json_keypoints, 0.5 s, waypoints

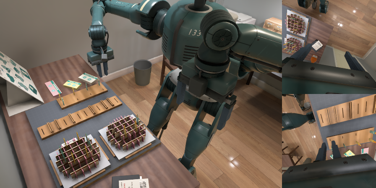R 287 -303 147, -1 2 -100, 99 -16 -1, 19. L 395 284 382, 0 0 -100, 0 100 0, 110. Base. Camera 778 477 771, -53 -56 -64, -73 69 0
{"right": {"points": [287.8, -304.8, 267.5, 268.2, -299.9, 147.6, 306.3, -305.9, 147.3]}, "left": {"points": [394.9, 283.7, 502.5, 394.9, 348.5, 382.4, 395.1, 218.5, 382.6]}, "base": [0.0, 0.0, 0.000]}

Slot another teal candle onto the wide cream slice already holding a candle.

{"right": {"points": [274.6, -377.3, 218.7, 254.7, -372.3, 98.9, 292.8, -378.4, 98.5]}, "left": {"points": [395.0, 283.8, 502.5, 395.0, 348.6, 382.4, 395.1, 218.6, 382.6]}, "base": [-0.1, 0.0, 0.000]}
